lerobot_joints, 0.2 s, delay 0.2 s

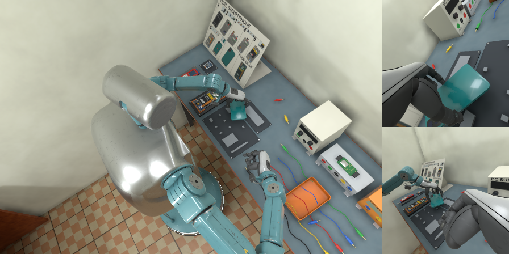R joints 41 83 -65 124 138 -26 -15, 332 -182 167, -34 74 -57, 91 42 0, 0, tips 21 45 81, 17 48 125, 6 43 74. L joints 36 26 -45 105 28 -72 19, 488 92 54, 0 0 -100, -86 50 0, 48, tips 15 -4 125, 15 -88 124, 7 -44 63. Torso joints 330. Base. Camera 98 -472 1224, 10 46 -88, 84 -52 -17
{"right_j1.pos": 40.5, "right_j2.pos": 82.6, "right_j3.pos": -65.1, "right_j4.pos": 123.6, "right_j5.pos": 137.7, "right_j6.pos": -26.5, "right_j7.pos": -15.4, "right_grip.pos": 0, "right_thumb_x.pos": 21.0, "right_thumb_y.pos": 44.5, "right_thumb_z.pos": 80.6, "right_index_x.pos": 17.1, "right_index_y.pos": 48.3, "right_index_z.pos": 124.7, "right_middle_x.pos": 6.3, "right_middle_y.pos": 43.3, "right_middle_z.pos": 74.4, "left_j1.pos": 35.6, "left_j2.pos": 25.7, "left_j3.pos": -44.8, "left_j4.pos": 105.5, "left_j5.pos": 28.0, "left_j6.pos": -71.8, "left_j7.pos": 19.4, "left_grip.pos": 50, "left_thumb_x.pos": 15.2, "left_thumb_y.pos": -3.7, "left_thumb_z.pos": 124.5, "left_index_x.pos": 15.4, "left_index_y.pos": -88.4, "left_index_z.pos": 124.4, "left_middle_x.pos": 6.6, "left_middle_y.pos": -44.4, "left_middle_z.pos": 62.9, "t1.pos": 329.8, "forward.pos": 0.0, "left.pos": 0.0, "turn_left.pos": 0.0}

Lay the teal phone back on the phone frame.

{"right_j1.pos": 40.6, "right_j2.pos": 82.6, "right_j3.pos": -65.1, "right_j4.pos": 123.6, "right_j5.pos": 137.7, "right_j6.pos": -26.5, "right_j7.pos": -15.4, "right_grip.pos": 0, "right_thumb_x.pos": 21.3, "right_thumb_y.pos": 45.3, "right_thumb_z.pos": 80.8, "right_index_x.pos": 16.8, "right_index_y.pos": 48.1, "right_index_z.pos": 124.8, "right_middle_x.pos": 6.6, "right_middle_y.pos": 43.2, "right_middle_z.pos": 73.8, "left_j1.pos": 35.4, "left_j2.pos": 37.5, "left_j3.pos": -43.6, "left_j4.pos": 108.3, "left_j5.pos": 48.5, "left_j6.pos": -65.0, "left_j7.pos": -1.2, "left_grip.pos": 34, "left_thumb_x.pos": 15.8, "left_thumb_y.pos": -18.2, "left_thumb_z.pos": 124.5, "left_index_x.pos": 16.1, "left_index_y.pos": -74.6, "left_index_z.pos": 123.5, "left_middle_x.pos": 6.6, "left_middle_y.pos": -44.5, "left_middle_z.pos": 62.8, "t1.pos": 329.8, "forward.pos": 0.0, "left.pos": -0.1, "turn_left.pos": 0.0}
